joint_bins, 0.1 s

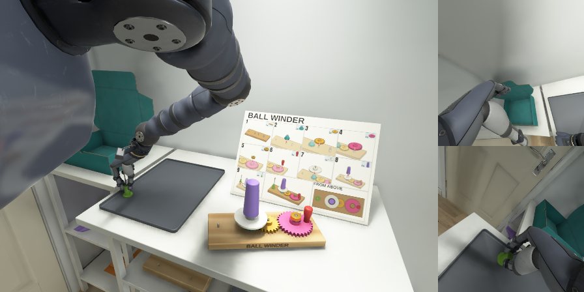R joints 66 19 -109 76 76 -23 -6, 507 27 45, 0 0 -100, 36 93 0, 11, tips 14 32 125, 24 57 127, 6 61 126, -10 40 66, -21 39 60. L joints 104 17 -72 80 66 -96 59, 609 32 549, 0 0 -100, -100 0 0, 96, tips 15 12 123, 21 -106 124, 4 -106 125, -13 -107 122, -28 -104 102. Torso joints 833. Camera -181 -282 476, 92 -1 -39, -1 -100 0

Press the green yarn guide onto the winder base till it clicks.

128 129 128 129 127 128 130 0 129 133 126 128 126 126 128 125 126 128 128 126 127 128 126 128 128 128 128 128 128 128 255 128 128 128 128 128 128 128 128 128 128 128 128 128 128 128 128
